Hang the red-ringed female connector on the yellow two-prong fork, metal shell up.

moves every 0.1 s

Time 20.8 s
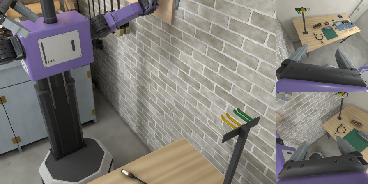C537 R416585453575566509505508400094e321613454 L525588514489562423401490506094e514616611

hold
B504500495
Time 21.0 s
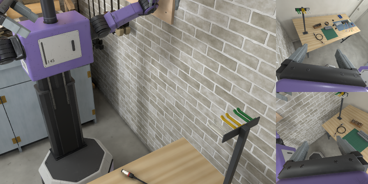C537 R416585453575566509505508400094e321613454 L525588514489562423401490506094e514616611

B513500482
B526499464
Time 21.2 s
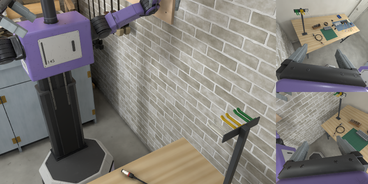C537 R414584451575565506502507400094e320613454 L525588509486562423401490510094e516616606

R501502494 L502502493 B538498449
B546498439
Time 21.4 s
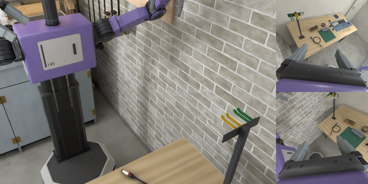C537 R409584441576566500493508401094e316613453 L525588489480562424402490518094e523616590

L500502491 B549497434
B549497433
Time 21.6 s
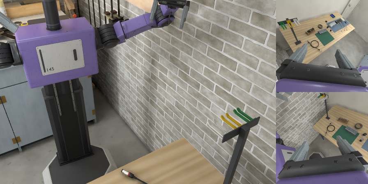C537 R403585429575566493483508402094e311613452 L523589465472563427404490528094e530616568

B545497439
B538498451
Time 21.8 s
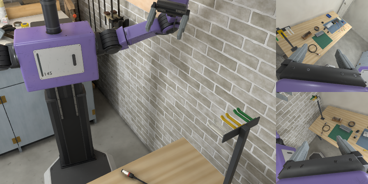C537 R395585420574566486475508404094e306613451 L518589446466563430407490536094e536616546

B527499465
L501499504 B514500483
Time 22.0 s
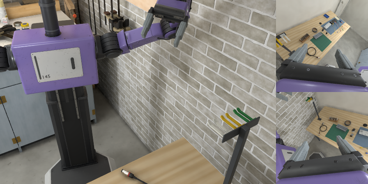C537 R391585415574566483471509405094e303613451 L515589435463563432409490540094e538616533

L502499506
R501497507 L502498509
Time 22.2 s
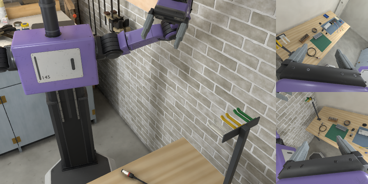C537 R391585416574566483470508405094e303613451 L515589435463563432409490540094e538616530

hold
R500500500
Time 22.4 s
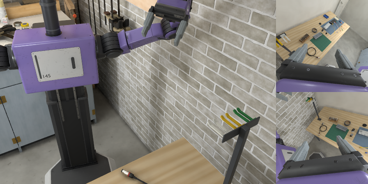C537 R392584418574565482470508405094e303613451 L515588438463562431409490540094e538616531

hold
hold
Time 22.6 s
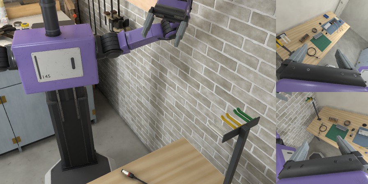C537 R391585416574566483470508405094e303613451 L515589436463563431409490540094e538616531

hold
hold
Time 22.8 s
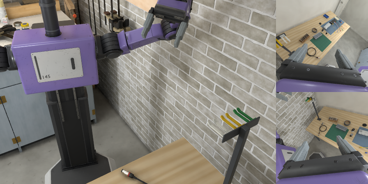C537 R391585416574566483470508405094e303613451 L515589436463563431409490540094e538616531

hold
hold
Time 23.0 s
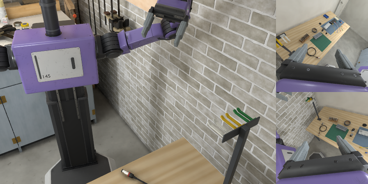C537 R391585417574566483470508405094e303613451 L515588437463562431409490540094e538616531

hold
L499508498501498499500
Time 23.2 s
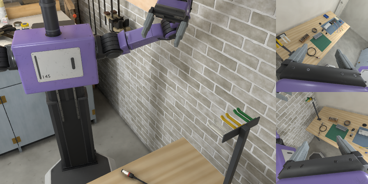C537 R391585417574566483470508405094e303613451 L515589436463563431409490540094e538616531

L497517498503495498500
L494533498505489497500
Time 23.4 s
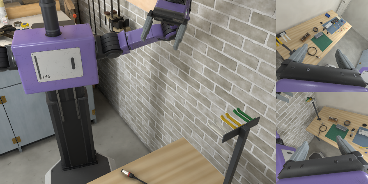C537 R391585417574566483470508405094e303613451 L515592436466564431407491536094e538617532

L490547496507485496500
L487558494507482496500
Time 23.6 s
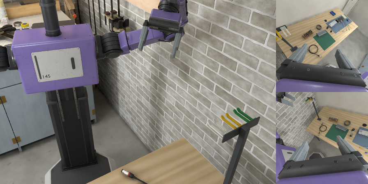C537 R391585417573566483470508405094e303613451 L513601435475568431404492526094e539620533

L486563494508481496500
L485564494507480496500
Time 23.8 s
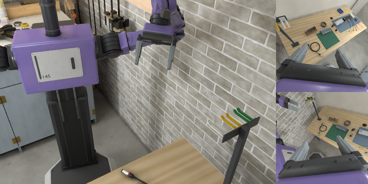C537 R391585417573566483470508405094e303613451 L510613434485572432401493514094e540623535

L485564495507480496500
L484563495506481496500
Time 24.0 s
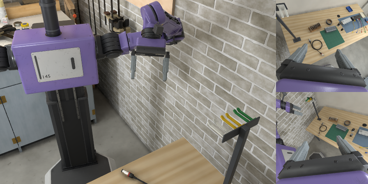C537 R391585417573566483470508405094e303613451 L508625433496575434400495501094e540625536

L483563496505481497500
L483563496504481497500
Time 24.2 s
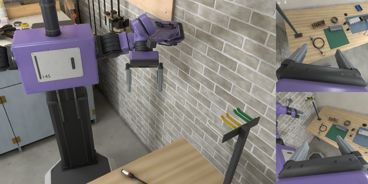C537 R391585417573566483470508405094e303613451 L505636432505577436401498489094e540625535

L482563496504481497468
L482562496503481497500
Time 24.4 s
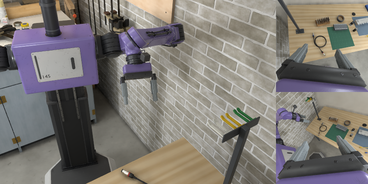C537 R391585417573566483470508405094e303613451 L502648431514578439403500477076e540625533

L482562496503481498500
L483562496502481498500e496496463
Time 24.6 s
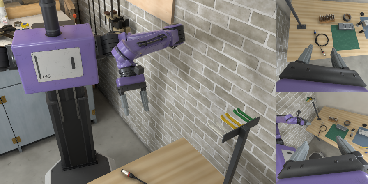C537 R391585417573566483470508405094e303613451 L498659431523579443406502466062e540624528

L483563496501481499500
L482563496501481499500
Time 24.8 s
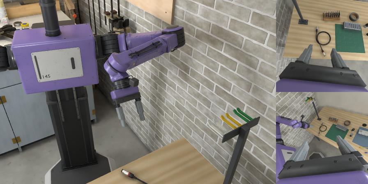C537 R391585417573566483470508405094e303613451 L495670430530579446411503455062e539623520

L483563496500481499500
L484562496500480499500
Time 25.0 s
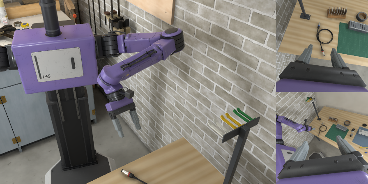C537 R391585417573566483470508405094e303613451 L492682429537579451417504444062e537623511

L485563496499480499500
L487563496498479499500
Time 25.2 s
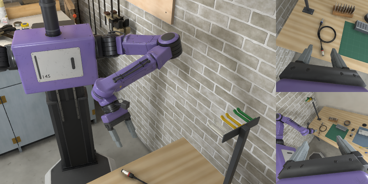C537 R391585417573566483470508405094e303613451 L490693428543578456425504434062e533624501

L489563496497479500500
L493556496496481500500
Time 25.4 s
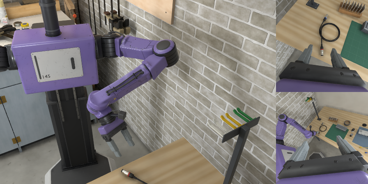C537 R391585417573566483470508405094e303613451 L488705427549577460435503424062e528628491

L496548496496483501500
L500535497497488501500
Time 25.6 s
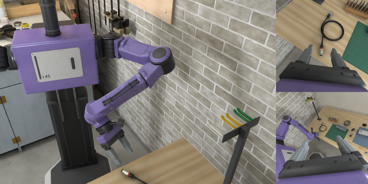C537 R391585417573566483470508405094e303613451 L487713427553577464443501418062e524633485

L501524498
L501512499
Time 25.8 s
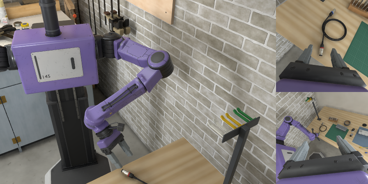C537 R391585417573566483470508405094e303613451 L488717426554576465446500416062e523636483

hold
L500500500500500500500
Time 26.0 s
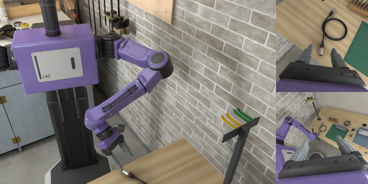C537 R391585417574566483470508405094e303613451 L488717426554576465446500416062e523637483

hold
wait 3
L501504499500500500480
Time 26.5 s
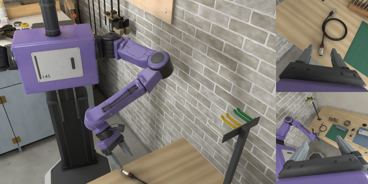C537 R391585417574566483470508405094e303613451 L488717426554576465446500416062e523637483

L502509498
L504516496
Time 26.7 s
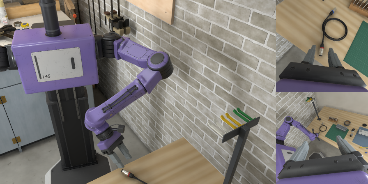C537 R391585417574566483470508405094e303613451 L488719426554576465446500416042e522637482

L505521494
L505524494
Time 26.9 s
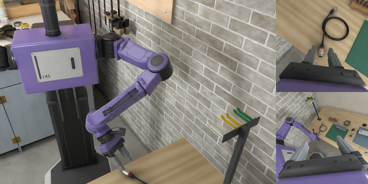C537 R391585417574566483470508405094e303613451 L489722425554576465446500416042e522639482

L505523495
L505520497
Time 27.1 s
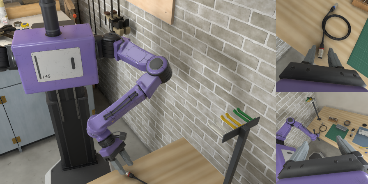C537 R391585417573566483470508405094e303613451 L490727424554576465446500416042e521642481

L504516498
L503511498
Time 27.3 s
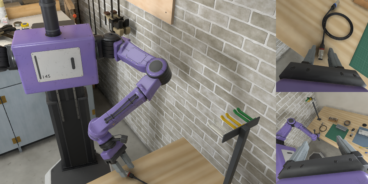C537 R391585417574566483470508405094e303613451 L490730423554576465446500416042e521644481

L501506499
hold
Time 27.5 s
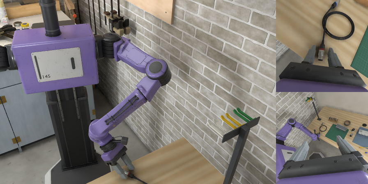C537 R391585417574566483470508405094e303613451 L491731423554576465446500416042e521645481

L500501500
hold
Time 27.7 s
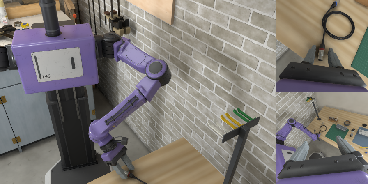C537 R391585417574566483470508405094e303613451 L491731423554576465446500416042e521645481

L500500500500500500460
L500500500500500500460
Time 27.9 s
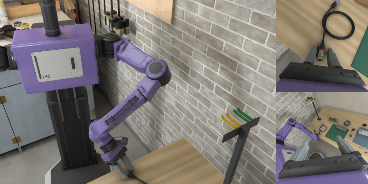C537 R391585417574566483470508405094e303613451 L491731423554576465446500416021e521645481

L500500500500500500479
hold
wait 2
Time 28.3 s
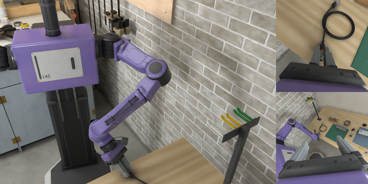C537 R391585417574566483470508405094e303613451 L491732423554576465446500416017e521645481

L500493501
L498483501
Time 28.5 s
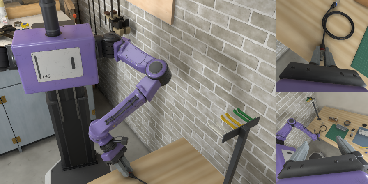C537 R391585417574566483470508405094e303613451 L491730423554577465446500416017e521645481

L495468503
L491456506
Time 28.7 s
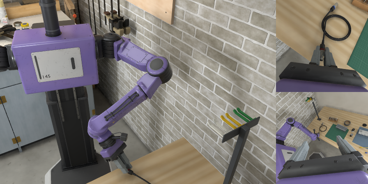C537 R391585417574566483470508405094e303613451 L490724423554577465445500416017e522642482

L488452508
L487454508
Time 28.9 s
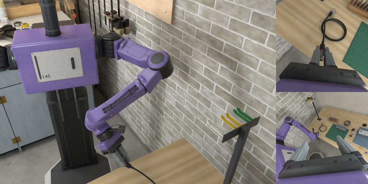C537 R391585417574566483470508405094e303613451 L487716425554577465445500416017e522637482

L489465507
L493477505
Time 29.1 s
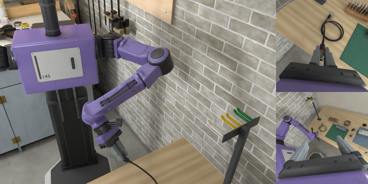C537 R391585417574565483470508405094e303613451 L486709426554577465445500416017e522633483

L496489503
hold
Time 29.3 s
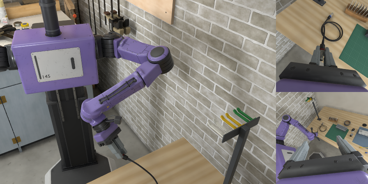C537 R391585417574566483470508405094e303613451 L485708427554577465446500416017e522631483

hold
hold
L503496498498498502500
